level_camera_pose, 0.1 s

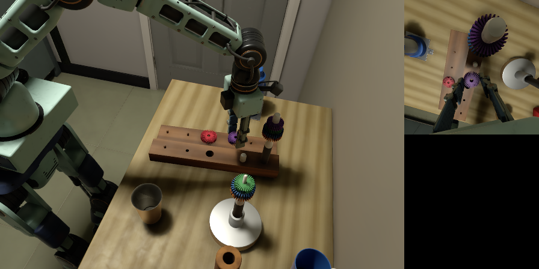R 104 661 550, 0 100 1, 34 1 -94, 43. Base. Camera 808, 1 77 64, 100 -1 0
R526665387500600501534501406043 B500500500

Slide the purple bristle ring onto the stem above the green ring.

R526656378500600501534501406037
